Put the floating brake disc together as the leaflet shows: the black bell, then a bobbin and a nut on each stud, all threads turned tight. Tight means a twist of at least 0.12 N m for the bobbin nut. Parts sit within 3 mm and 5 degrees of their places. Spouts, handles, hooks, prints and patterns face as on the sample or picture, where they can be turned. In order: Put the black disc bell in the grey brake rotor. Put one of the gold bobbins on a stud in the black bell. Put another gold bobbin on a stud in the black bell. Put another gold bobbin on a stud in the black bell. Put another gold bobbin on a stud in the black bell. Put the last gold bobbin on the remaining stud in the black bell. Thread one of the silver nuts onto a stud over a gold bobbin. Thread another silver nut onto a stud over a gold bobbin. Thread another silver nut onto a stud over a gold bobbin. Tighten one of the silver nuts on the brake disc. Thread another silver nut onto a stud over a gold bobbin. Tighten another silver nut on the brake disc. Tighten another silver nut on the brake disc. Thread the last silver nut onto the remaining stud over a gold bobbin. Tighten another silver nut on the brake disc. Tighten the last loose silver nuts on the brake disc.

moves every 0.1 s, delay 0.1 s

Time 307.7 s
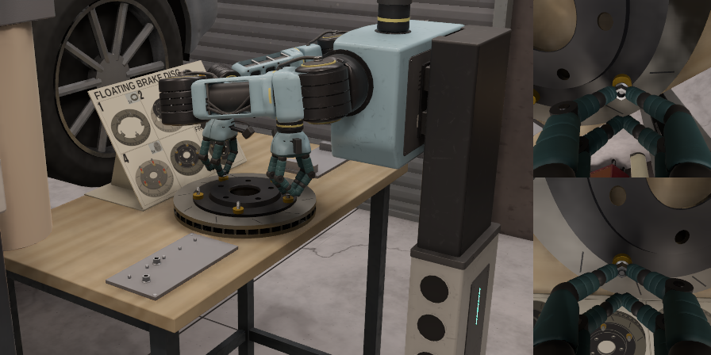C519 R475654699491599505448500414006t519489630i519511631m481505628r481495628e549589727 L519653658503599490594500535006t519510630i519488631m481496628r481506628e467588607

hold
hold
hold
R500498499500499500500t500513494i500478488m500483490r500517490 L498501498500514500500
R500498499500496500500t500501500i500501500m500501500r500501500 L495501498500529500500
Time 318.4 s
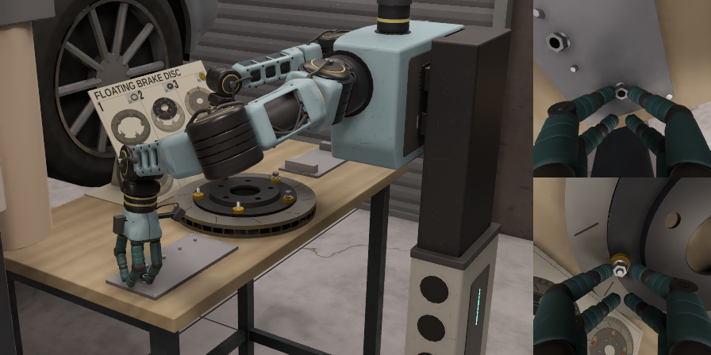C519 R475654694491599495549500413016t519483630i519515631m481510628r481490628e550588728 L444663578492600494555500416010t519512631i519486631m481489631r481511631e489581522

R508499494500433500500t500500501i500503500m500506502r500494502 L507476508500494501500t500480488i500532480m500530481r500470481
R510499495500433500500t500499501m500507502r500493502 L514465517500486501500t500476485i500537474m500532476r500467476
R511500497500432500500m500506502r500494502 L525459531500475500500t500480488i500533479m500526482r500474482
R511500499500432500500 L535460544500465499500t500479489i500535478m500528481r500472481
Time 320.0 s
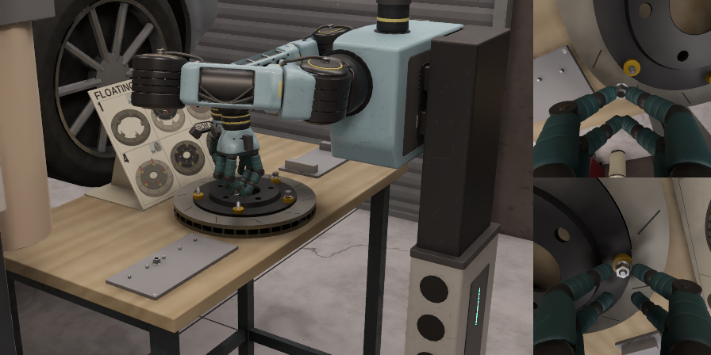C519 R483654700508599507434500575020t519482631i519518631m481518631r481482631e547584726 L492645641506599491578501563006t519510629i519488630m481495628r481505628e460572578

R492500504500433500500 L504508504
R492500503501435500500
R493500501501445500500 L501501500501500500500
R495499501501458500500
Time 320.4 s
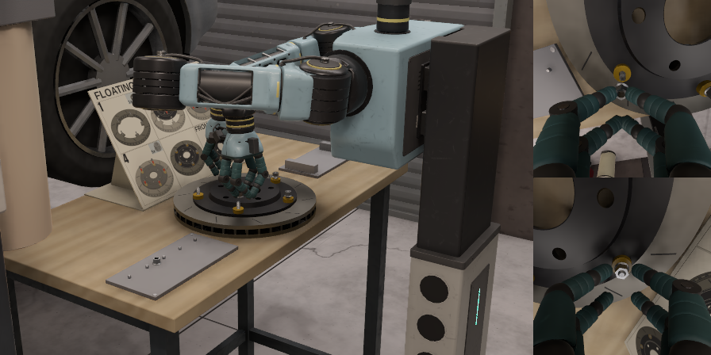C519 R479655701500599511400500507020t519482631i519518631m481518631r481482631e547583727 L493647642507599492577500564006t519510629i519488630m481495628r481505628e459573579

R497499500500475500500
hold
hold
hold
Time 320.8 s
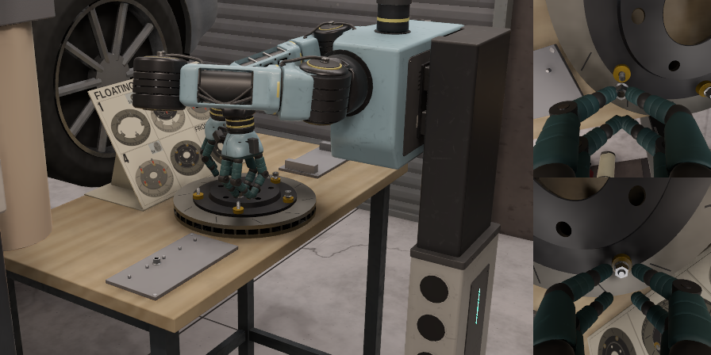C519 R478654701498599510401500485020t519482631i519518631m481518631r481482631e547583727 L493647642507599492577500564006t519510629i519488630m481495628r481505628e459573579

hold
L500503502
L498507504t500478488i500537473
L498508504
L500507502
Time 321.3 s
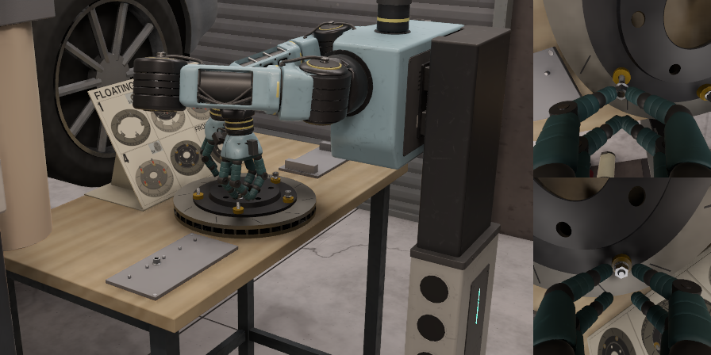C519 R478654701498599510401500485020t519482631i519518631m481518631r481482631e547583727 L492649643507599492577500564006t519510629i519488630m481495628r481505628e459574580

L501506500
L501506500
L501506500
L501506500
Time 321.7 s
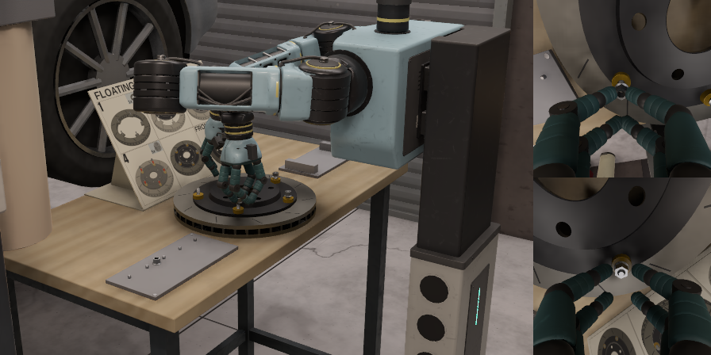C519 R478654701498599510401500485020t519482631i519518631m481518631r481482631e547583727 L492652643507599492577500564006t519510629i519488630m481495628r481505628e459575580

L501506500
L501506499
hold
hold
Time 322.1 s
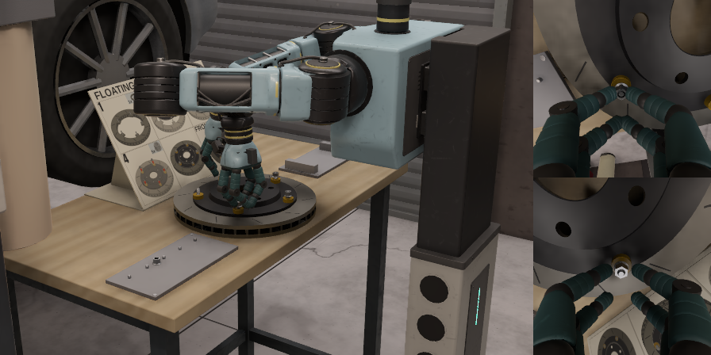C519 R478654701498599510401500485020t519482631i519518631m481518631r481482631e547583727 L492653643506599492576500564006t519510630i519488630m481495628r481505628e459576581

hold
Rt500504500i500496500m500496500r500504500 L499501498500514500500
R501499499500501500500 L497501497500529500500e500496502
R501499499500502500500r500504500 L494501496500546500500
R501499500500503500500t500504500i500496500m500496500r500504500 L493500497500557500500
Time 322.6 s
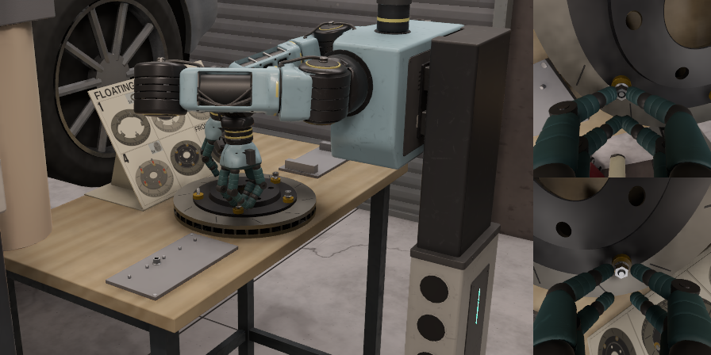C519 R478654701498599510401500486014t519485631i519515631m481515631r481484631e547583727 L492653642504600491588500547006t519510630i519488630m481495628r481505628e459575581

R501499500500504500500t500504500i500496500m500496500r500504500 L491500498499564500500
R502499500500506500500t500499500m500496500r500504500 L491501500499566500500e500494504
R503499500500515500500t500506498i500492497m500492497r500508497 L491501502500566500500e501492505
R505500500500526500500t500518491i500475486m500476486r500525486 L492500504500566500500
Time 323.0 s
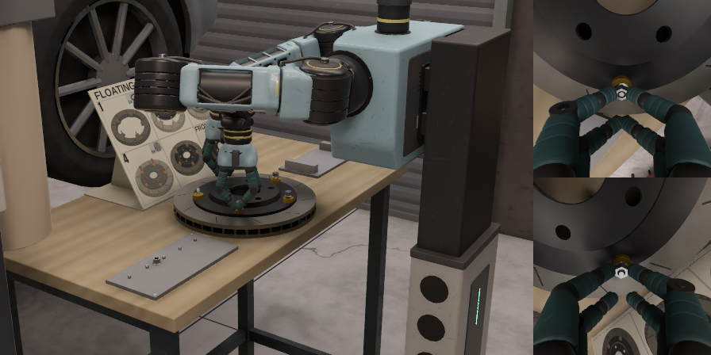C519 R479654701499599510400500492011t519486631i519513631m481511631r481489631e547583727 L488653642497599490596500471006t519510630i519488630m481495628r481505628e460573582

R507500499500541500500t500528483i500462472m500464473r500536473 L493500506500567500500
R509500498500554500500t500527483i500461471r500532474 L495500507500567501500
R509499496500562500500r500531476 L497501508500566501500e501495503
R509499494500566500500t500527483i500460469m500468474r500532474e499502498 L498501509500566501500e501494501
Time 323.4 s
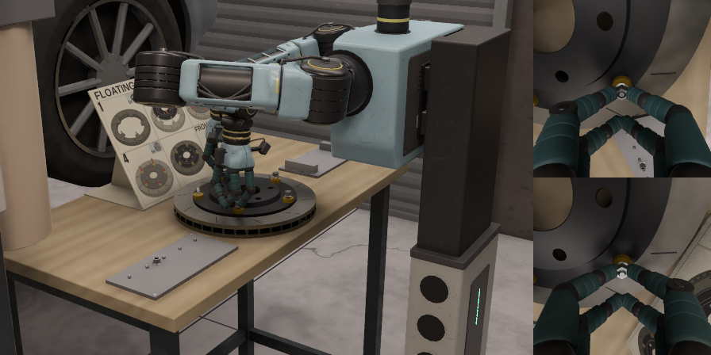C519 R481654701505599510410500544006t519489629i519511630m481505627r481495627e547584726 L485653644491600496544500410006t519511630i519488630m481495628r481505628e460572582

R508499493500566500500t500528483i500459468m500467473r500533473e499501499 L500500510500566501500e501494503
R506499491500566501500i500459467 L502500509500566500500e501495501
R505499490500566501500 L505500509500566500500
R503499490499566501500 L506500508500566500500
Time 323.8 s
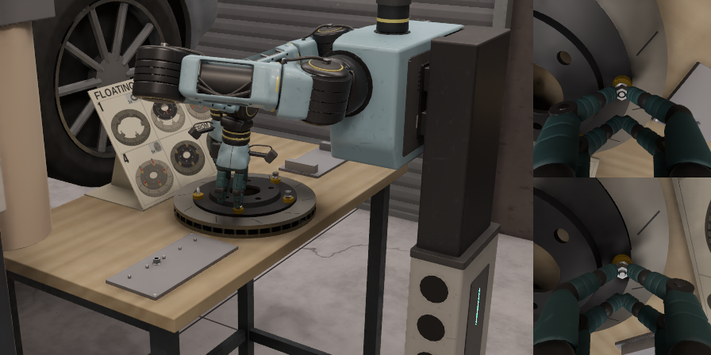C519 R483655698510599504471499596006t519489629i519511630m481505627r481495628e547585726 L485654648491599504464501407006t519511630i519488630m481495628r481505628e460569582

R501499490499566500500 L508500507500566501500
R499499490499566500500 L509500505500565501500e501497502
R497499490500566500500 L510500503500565501500e501496502
R496499491500566500500 L511500502500566500500e500497500
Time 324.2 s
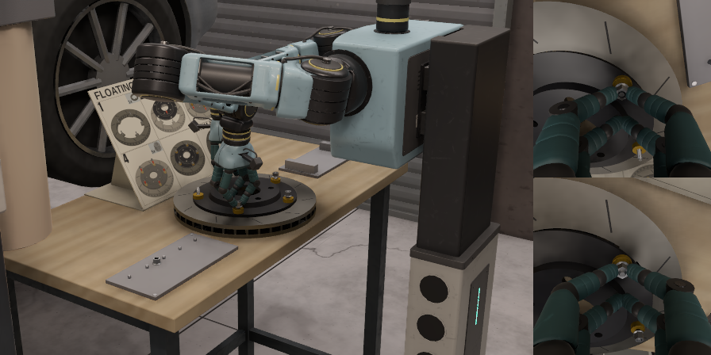C519 R483655694509599495550500586006t519489629i519511630m481505627r481495628e548587726 L487654650496599509407500462006t519511630i519489630m481495628r481505628e460568582

R494499493500566501500 L511500500501566500500e500499499
R493499494500566501500 L511500498501566500500
R492499496499566501500t499527484i500459468m500468474 L510500495500566500500
R492499498499566501500 L509501494500566500500e500500502
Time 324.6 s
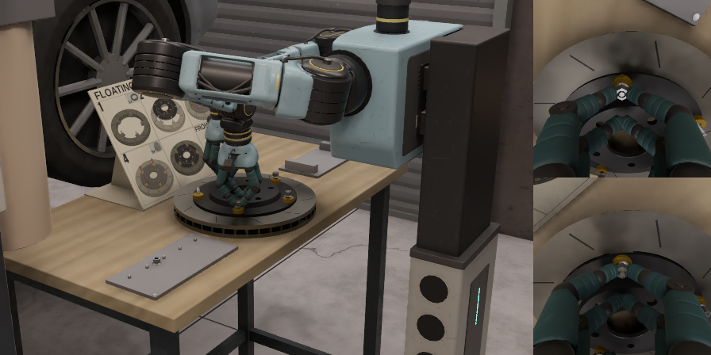C519 R480655692503600490598500522006t519489629i519511630m481505627r481495628e549588727 L491654651504599510409500542006t519511630i519488630m481495628r481505628e460568581

R492499500500566501500 L508500492500566500500e500500502
R492498501500566500500 L506500491500564500500e500500503
R493498503500567500500 L504500492500554500500e500501503
R494498504500567501500 L503500493500541500500e500502502
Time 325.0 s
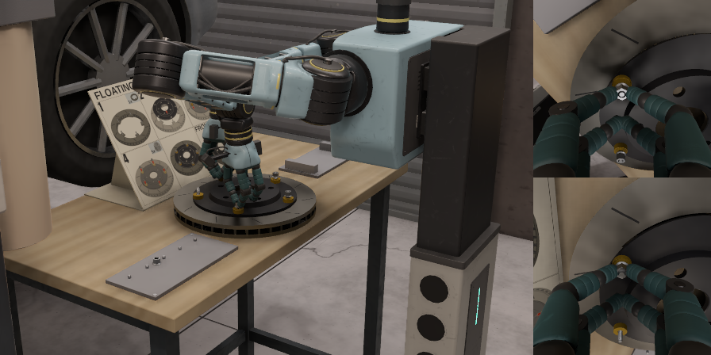C519 R477655693495600492582500443006t518489630i519511630m481505627r481495628e549588728 L494654648510599503467500594006t519511630i519488630m481495628r481505628e460568582

R495499506500566501500i500460469r500532474 L502500495501524500500e501501503
R496498507500566501500 L502500497501511500500
R498498508500566501500
R500499508500564501500 L501500499
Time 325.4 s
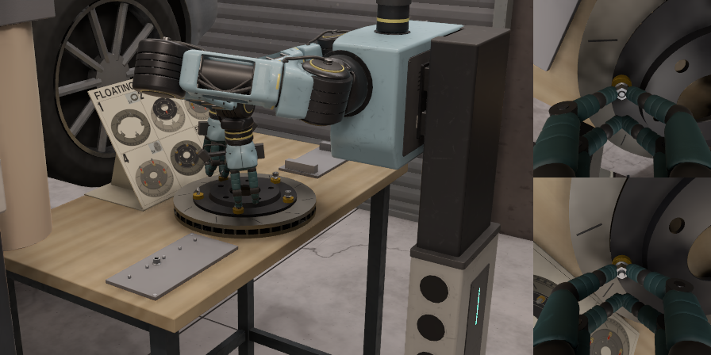C519 R475655696490599498514500401006t518489630i519511630m481505627r481495628e550589728 L494654647510599501496500600006t519511630i519489630m481495628r481505628e460567582

R501499506500554501500t500527484i500461470m500469475r500532475
R502499505500542500500
R501499502500525500500
hold
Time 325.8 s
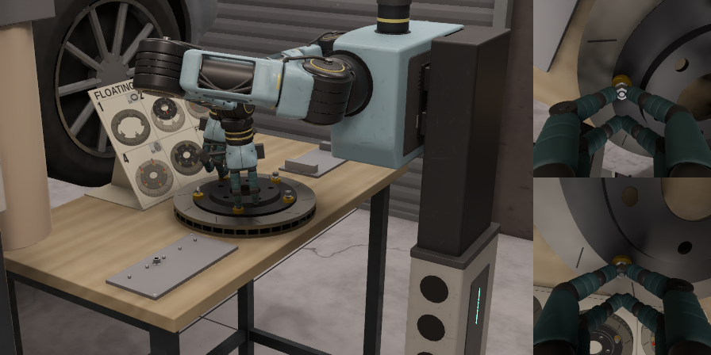C519 R475655699491599505453500412006t518489630i519511630m481505627r481495628e549590727 L494654647510599501496500600006t519511630i519488630m481495628r481505628e460567582

R500498500
hold
hold
R500499499501499500500t500514494i500478488m500482490r500518490 L501500499500499500500t500488495i500521490m500516491r500483491
R500499499501496500500t500499500i500499500m500499500r500499500 L501500500500496500500t500499500i500499500m500499500r500499500
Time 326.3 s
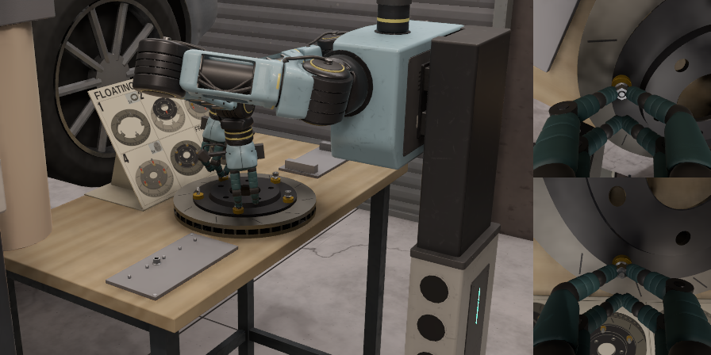C519 R475655699491599505448500415006t518489630i519511630m481505627r481495628e549590727 L494654647510599501495500600006t519511630i519488630m481495628r481505628e460567582

R499499498501488500500t500498500i500502500m500502500r500498500 L501500501500489500500t500502500i500498500m500498500r500502500
R499499497500478500500t500496500i500504500m500504500r500496500 L500501502500478500500t500504500i500496500m500496500r500504500
R499499494500461500500 L499501504500462500500
R500499492500446500500 L497500506500447500500e500500498
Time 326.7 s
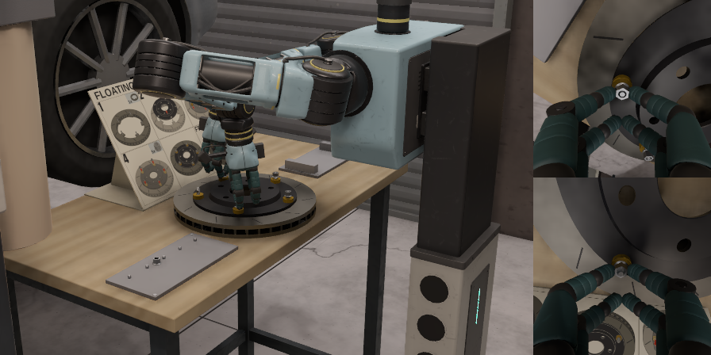C519 R475654698490599503471500404014t518484630i519514630m481508628r481491628e549589727 L494654648510599503471500596014t519515630i519485630m481491629r481508629e460568582

R502499490500437500500e500496501 L495499507500437500500i500500499e500498499
R503500490500434500500i500501500e499496500 L494499507500434500500i500501500e500498500
R505500491500433500500 L493499505500433500500i500501500m500496500r500504500
R506499492501433500500 L493499503500433500500t500501500i500499501m500495501r500506501
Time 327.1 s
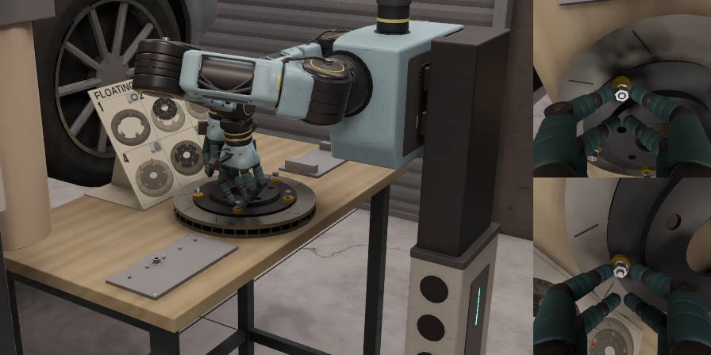C519 R475655694491599495549500413016t518483630i519515630m481509628r481491628e549588728 L491654650505599509411500546014t519516630i519485630m481490629r481510629e460567582

R508499493500433501500i500501500m500504501r500496501 L492499501500433500500i500498501m500494502r500506502e500501501
R509499494500433500500t500499500i500502500m500506502r500494502 L492499500500433500500t500502501m500495502r500505502e500501502
R510500497500433500500m500507502r500493502 L492499498500433500500m500496502e500500503
R511500499501433500500t500499501i500502501m500506502 L492500496500433500500r500503501
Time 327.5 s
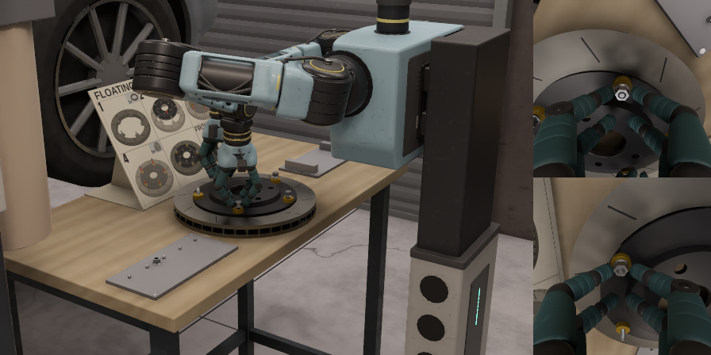C519 R478654692498599490597500477018t518483630i519517630m481514629r481486630e549588728 L488654650497599509406500465018t519517631i519483631m481484630r481516631e460568582

R511500500500433500500r500496502 L493500493500433500500i500499500
R511500502500432500500r500497501 L494500492500433500500m500499500
R509499504500432500500 L497499491500433501500m500499500e499504501
R508499506500433500500 L498499491500433501500e500502504
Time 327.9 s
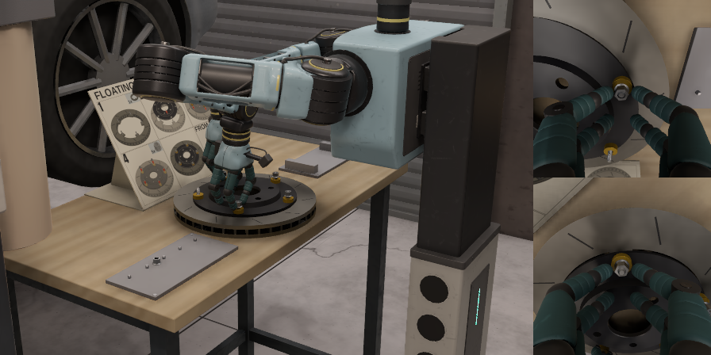C519 R482655693506599491582500557020t518482631i519518631m481517631r481482631e548587727 L485654648491599504463500407019t519518631i519483631m481483631r481518631e460570582

R507499508501433500500 L501499490500433500500e500504502
R506500509501433500500t500499500 L502499490500433500500e500504502
R503500509501433500500 L504500490500433500500e500505502
R501500509500433499500 L506500491500433500500
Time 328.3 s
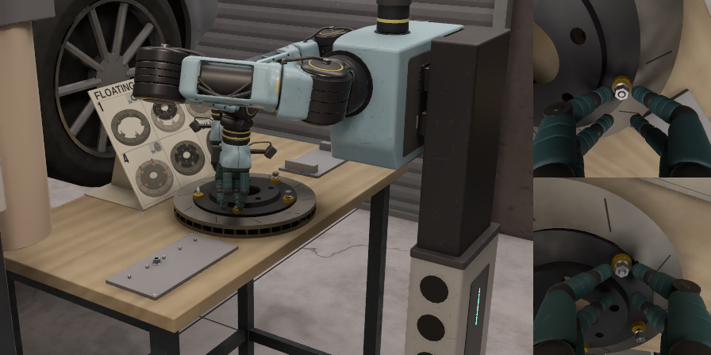C519 R484655696510599499513500599021t518482631i519518631m481517631r481482631e547586726 L485653644491599495544500410019t519518631i519483631m481482631r481518631e460571583

R499499509500433499500 L508500493500433500500
R498499509500433500500 L509499494500433500500
R496499507500433500500 L510499496500433500500e500504500
R494499506500433500500 L510499498500433500500
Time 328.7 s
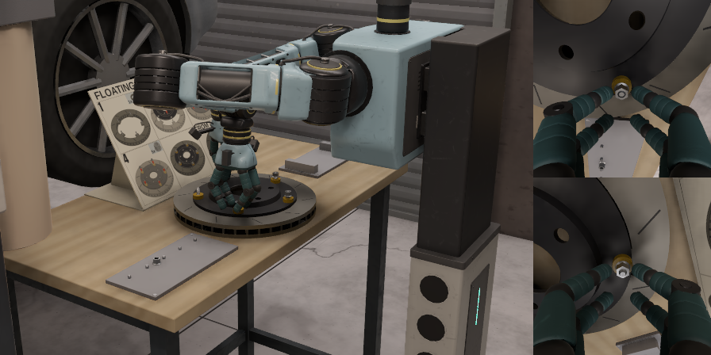C519 R483655699508599507435500576021t518481631i519518631m481517631r481482631e547584726 L488653642497599490596500472019t519518631i519482631m481482631r481518631e460573582

R493499505501433500500 L511499500500433500500
R492500504501435500500 L510500502500435500500
R493500502500445500500 L508500502500445500500e500504497
R495499500500458500500 L506500502500458500500
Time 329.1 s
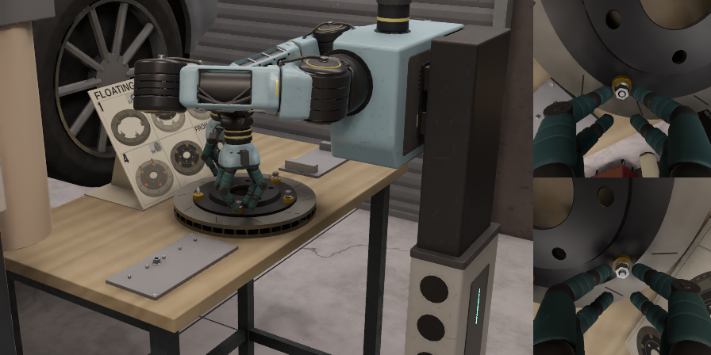C519 R479655701501599511400500507021t518481631i519518631m481517631r481482631e547583726 L491653642505599491587500549019t519518631i519482631m481482631r481518631e459575581

R498499500500475500500 L504499502500475500500
hold
hold
hold
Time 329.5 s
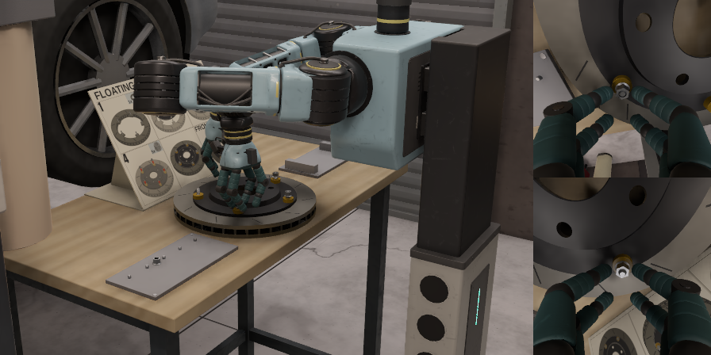C519 R479655701499599510401500485021t518481631i519518631m481517631r481482631e547583727 L492653643507599492575500567019t519518631i519482631m481482631r481518631e459575580

hold
R501499499t500506500i500494500m500496501r500505500 L501500499500501500500t500495500i500504500m500505500r500495500
R501499499500502500500 L501500499500502500500
R501499499500504500500t500506500 L501500499500504500500t500495500i500504500m500505500r500495500
R501499500500507500500t500505500i500495500m500495500r500505500 L501500499500507500500t500495500i500504500m500505500r500495500
R503500500500515500500t500506497i500490496m500491496r500508497 L499500499500515500500t500499500i500501500m500501500r500499500
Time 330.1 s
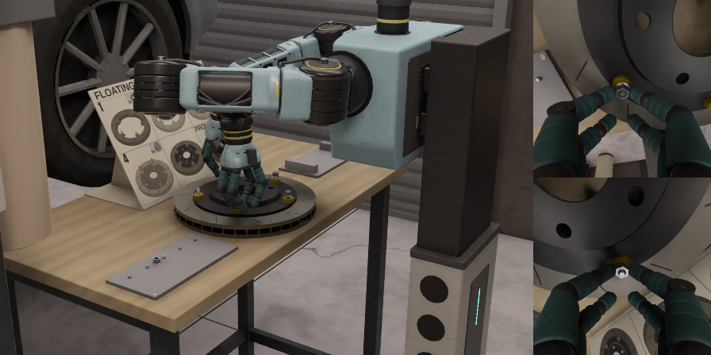C519 R479655701499599510401500488011t518486632i519514632m481514631r481486631e547583727 L492653643507599492577500564011t519513631i519486631m481487631r481513631e459575580

R505500499500525500500t500518491i500474486m500475486r500524487 L497500498500525500500t500488494i500518492m500517492r500482492
R507500498500542500500t500526484i500463474m500466475r500534476 L495500497500541501500t500478488i500532481m500530481r500469481
R509499497500555500500t500522488i500467479m500475483r500525483 L493499497500554501500t500477486i500534478m500531479r500469478e500493504
R509499495500564501500t500521489i500469481m500478486r500523486 L492499498500563501500t500478488i500532480m500525483r500475482e500492504
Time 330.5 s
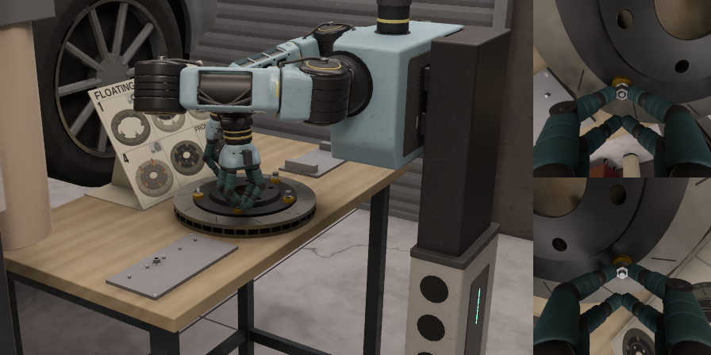C519 R480655701503599510403500525007t518489630i519511631m481504627r481495628e547584726 L491654642504599490595500532007t519511630i519488630m481495628r481505629e459575581

R509499494500567501500t501522488i500466478m500475484r500525484 L491499500500565500500t499481490i500529483m500522486r500478486e500492503
R508499492500567500500i500465477m500475483r500526483 L491499502500566500500t499480489i500531481m500524484r500476484e500493502
R506499491499567500500 L492499504500566500500m500525484
R504499490499567500500t500522488i500466477m500475483r500525483 L493499506500566500500t500479489
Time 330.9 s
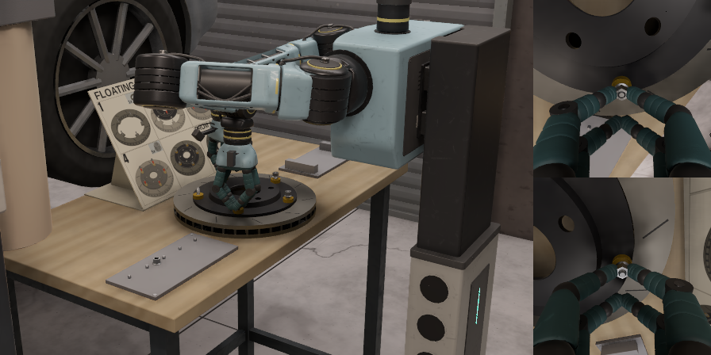C519 R483655699509599505453500588007t519489630i519512631m481505628r481495628e547585726 L487654642495599491589500454006t518511630i519488630m481495628r481505628e460572582

R502499489500568500500 L494498507500566500500
R500499489500568500500 L496499508500566500500e501494502
R498499490500568500500e501502501 L498499509500566500500e500493501
R496499491500567501500i500466478m500476484r500524484 L500499510500566500500e500493500
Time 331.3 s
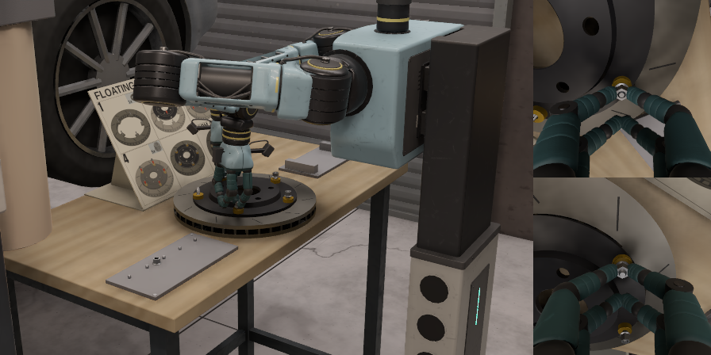C519 R483655695510599497535500594007t519489630i519512631m481505628r481495628e547587726 L485654645490599497526500403006t519511630i519488630m481495628r481505628e460571583

R495499492500567501500 L502499510501566500500e500495498
R493499493500567501500 L504499509501566500500e501496499
R492498495499568501500 L506499508500566500500e500496498
R492498497499568501500 L508498507500566500500e500497498
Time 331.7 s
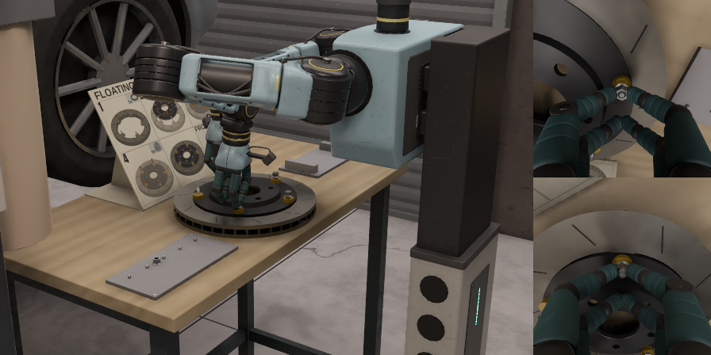C519 R481655693504600491593500537007t519489630i519512631m481505628r481495628e548588727 L485654649491599506447500415006t519511630i519488630m481495628r481505628e460569582

R491499499499567500500 L509499506500566500500e500497499
R492499501500567500500 L510499504500566500500e500497499
R492499502500566500500 L511499502500566500500e500498500
R494498504500561501500 L511499500500566500500t500480490m500524485e500498500
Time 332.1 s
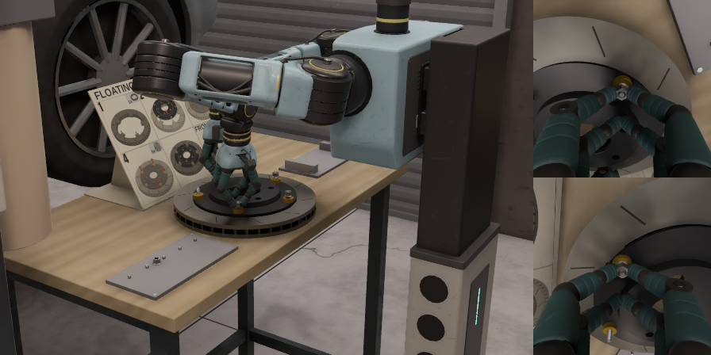C519 R477655693496599491590500456007t519489630i519512631m481505628r481495628e549588728 L488654651498599510402500481006t519511630i519488630m481495628r481505628e460568582

R495498504500553501500 L511499498500566500500e500500501
R497499503500543501500 L510498496500566500500
R498499502500533500500 L509499494500566500500
R499499502500524500500 L508499492500566500500e500499501
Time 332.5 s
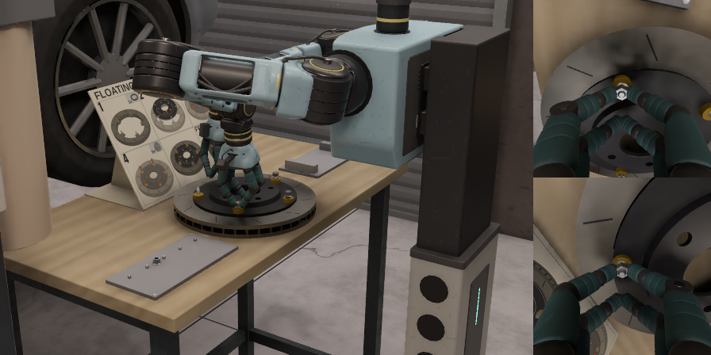C519 R475655695491599495546500411007t518489630i519511631m481505628r481495628e550588728 L492654650506599508419500559006t519511630i519488630m481495628r481504628e460568582

R500499501500517500500 L506499491500564500500r500477485e500498502
L505499492500555500500e500498503
L503499493500542500500
L502499495500525500500
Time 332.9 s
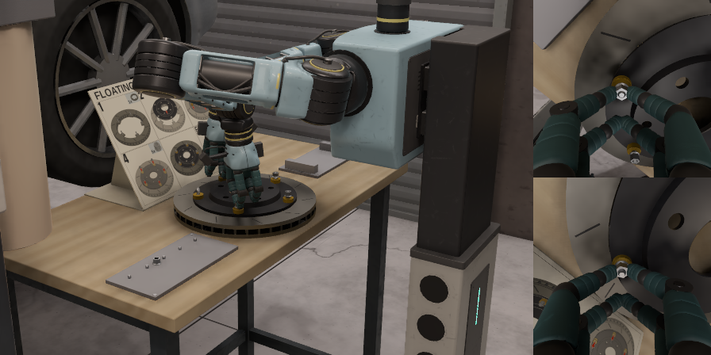C519 R475655695490599497529500404007t518489630i519511631m481505628r481495628e550588728 L494654647510599502481500598006t519511630i519488630m481495628r481505628e460568583

hold
hold
hold
hold
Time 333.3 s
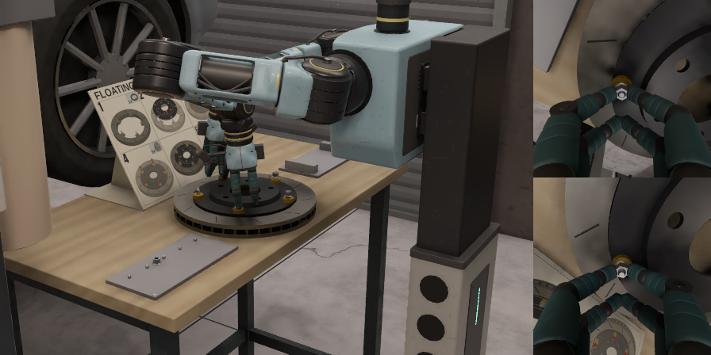C519 R475655695490599497528500404007t518489630i519511631m481505628r481495628e550588728 L494654647511599500496500600006t519511630i519488630m481495628r481505628e460568583

Rt501512495i500481491m500487493r500513493 L501498499500499500500t500490496i500516493m500512494r500488494
Rt500499500i500499500m500501500r500501500 L501498500500496500500t500499500i500499500m500499500r500499500
R501498499t500498500i500502500m500502500r500498500 L500499501500488500500t500502500i500498500m500498500r500502500
R501497499t500496500i500504500m500504500r500496500 L500499502500478500500t500504500i500496500m500496500r500504500
R501493499t500497500i500505500m500504500r500495500 L499499504500461501500e500499498
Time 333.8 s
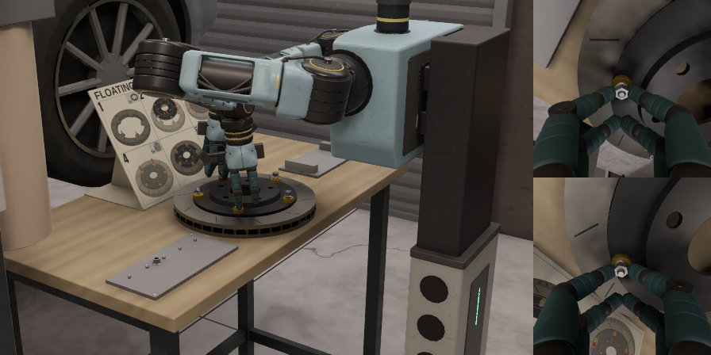C519 R475655695490599497528500404013t518485631i519514631m481507628r481492628e549588728 L494654647511599501483501598012t519514631i519486631m481492629r481507629e460568582

R502487499500497500500m500503500 L498499506500447501500e500498498
R505478498500487500500i500503500m500503500r500497500 L496500507500437500500i500500499e500498499
R510473496500475500500t500499500m500505502r500495502 L494500507500434500500e500499500
R516478494501459500500t501499500i500501500m500506502r500494502 L493500505500433500500i500501500m500498500r500503500
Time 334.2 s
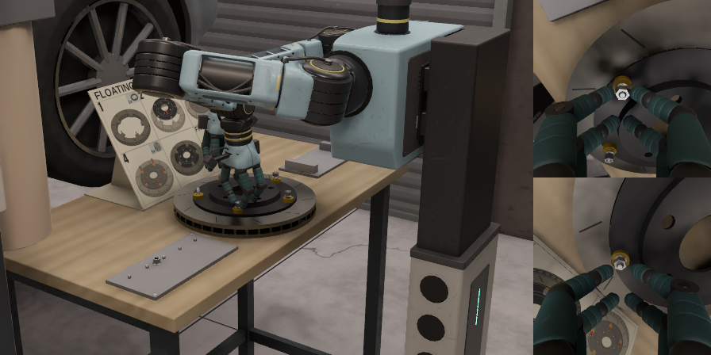C519 R476648694490599495542500409019t518483631i519518631m481511628r481488629e550585729 L492654650507599508422501563015t519516631i519484630m481490629r481509629e460567582

R522487492501445500500t501499500i500501500m500506502 L492499504500433501500t500501500i500499501m500496501r500505501
R525494492500437500500t501499500m500505502r500496501 L492499502500433500500m500495502r500506502
R527498493500434499500r500497501 L492499499500433500500m500495502r500505502e500501502
R528500495500433499500 L492500497500432500500i500499500r500504501e500500502
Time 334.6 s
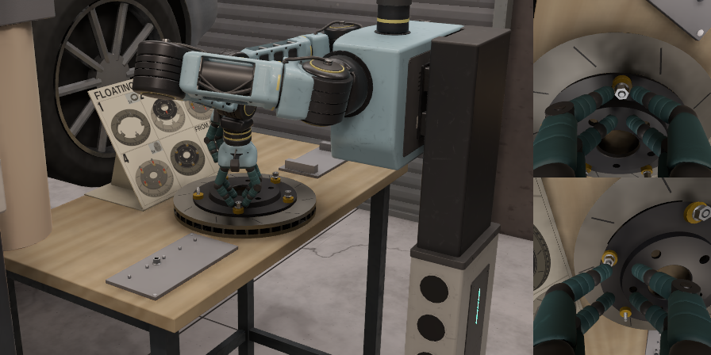C519 R484645692495599491591500459020t519482631i519518631m481517631r481483630e554584732 L489654651499600510401500485017t519516631i519483631m481486630r481514630e460568582

R529500496500433500500 L492500495500432501500t500501500m500497501e500501503
R529500499500433500500m500501500 L493500494500433501500e499503501
R528499501501433500500 L494499492500433501500e500504503
R527499503501433499500 L496499491500433500500e500504503
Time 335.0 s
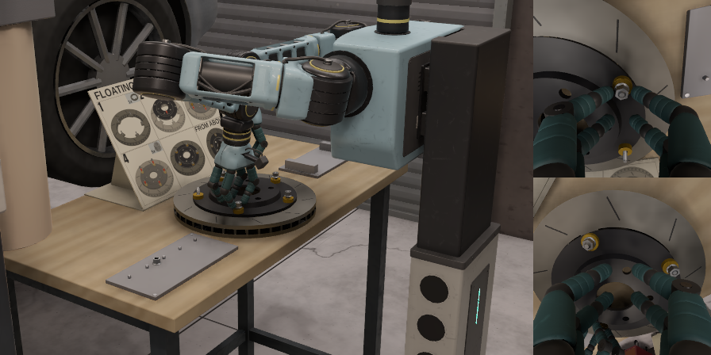C519 R494645691503600491591501541021t519482631i519518631m481518631r481482631e558583735 L485654649491599505445500416018t519517631i519483631m481483631r481517631e460569582

R526500504501433499500 L498499490501433500500e500505501
R525500505500433499500 L501500490501433500500e500505502
R523500506500433499500 L503500490500432500500e499507500
R521499507500433499500 L504499490500432500500e500505502
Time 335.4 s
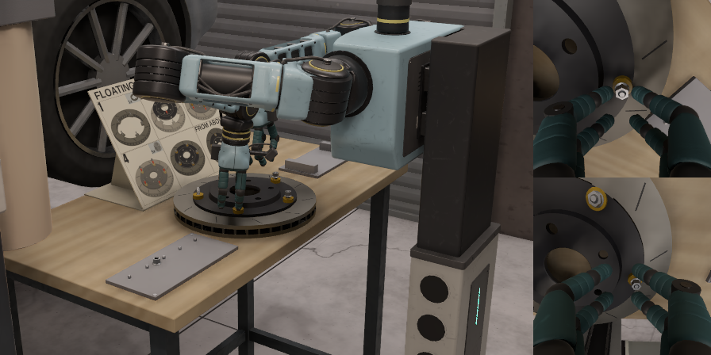C519 R503645693509600497531500595021t519482631i519518631m481519631r481482631e561582737 L485654645490599497525500403018t519517631i519483631m481483631r481517631e460570583

R519499508500433500500 L506499491500433500500
R517499507500433500500 L507500492500433500500
R515500506500433500500 L509500494500433500500
R513500505501436499500 L510500496500433500500e500506500
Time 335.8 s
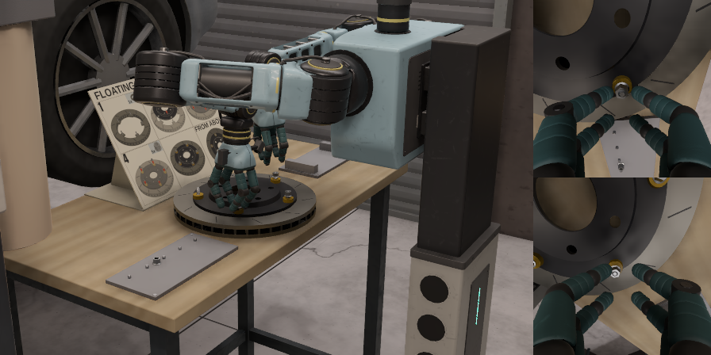C519 R509645696508600505450500587021t519482631i519518631m481519631r481482631e565581739 L487654642496600491589500454018t519517631i519483631m481483631r481517631e460573582

R511500504501441499500 L510500498499433500500e500503501
R508500503501454499500 L510499500500433500500
R505503501500468500500 L510499502500435500500
R503511500500482500500 L509499502500445500500
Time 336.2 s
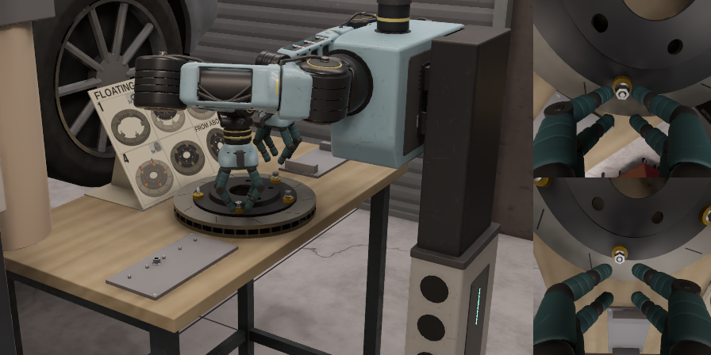C519 R512645697504599510410500543021t519482631i519518631m481519631r481482631e568580740 L491653642504599490594500535018t519517631i519483631m481483631r481517631e459575581

R502519499 L506500502500458500500
R501522500 L504500501500475500500
R501519499
R501512499
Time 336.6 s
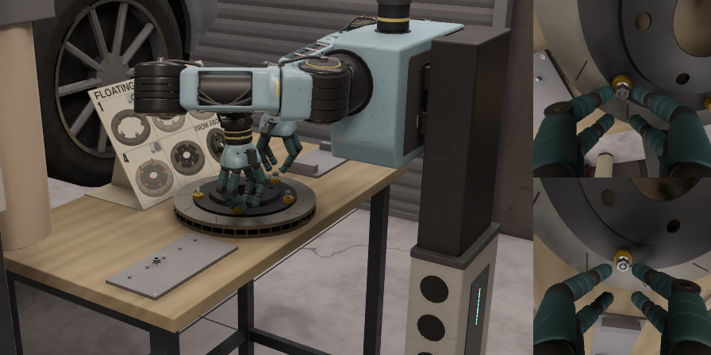C519 R512652697504599510407500536021t519482631i519518631m481519631r481482631e568583740 L492654643507599492574500568018t519517631i519483631m481483631r481517631e459576580

R501505499
hold
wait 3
R500499500500501500500t500505500i500494500m500495500r500505500 L500500500500501500500t500496500i500505500m500505500r500496500
R500499500500502500500 L500500500500502500500
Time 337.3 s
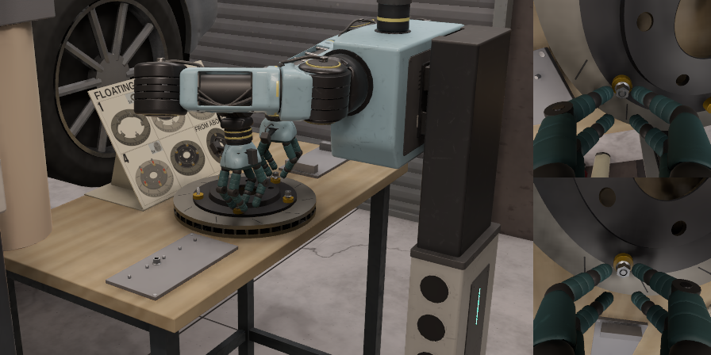C519 R513654697504599510407500536021t519482631i519518631m481519631r481482631e568583740 L492654643507599492574500568018t519517631i519483631m481483631r481517631e459576580

R500500500500504500500t500505500m500495500r500505500 L500500500500503500500t500496500m500505500
R501500499500507500500t500505500i500495500m500495500r500505500 L500500499500506501500t500496500i500504500m500504500r500496500
R503500498500515500500t500505498i500491496m500491497r500508497e498501499 L499500498500515501500t500495498i500509497m500508497r500493497e500496503
R504499497500525500500t500517491i500473485m500475486r500525486 L498500497500526500500t500483492i500526486m500525486r500476487
